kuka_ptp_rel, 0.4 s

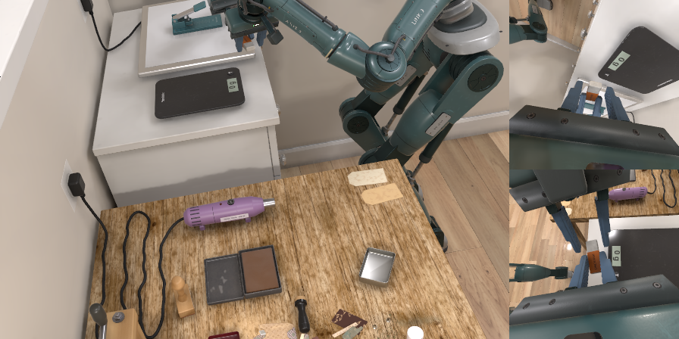R joints 84 -2 -72 55 -75 73 -50, 516 165 986, -14 64 -75, 97 22 1, 21. L joints 58 42 -32 95 85 -100 -36, 508 201 985, 12 -49 -87, 98 22 1, 42. Torso joints 341. Camera 558 1373 1628, -1 -75 -66, -98 12 -12

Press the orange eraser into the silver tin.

R: GRIP(0.0)
L: PTP_REL {A1 0.13, A2 0.83, A3 0.57, A4 -0.49, A5 0.64, A6 -0.51, A7 -0.91}
L: GRIP(53.8)
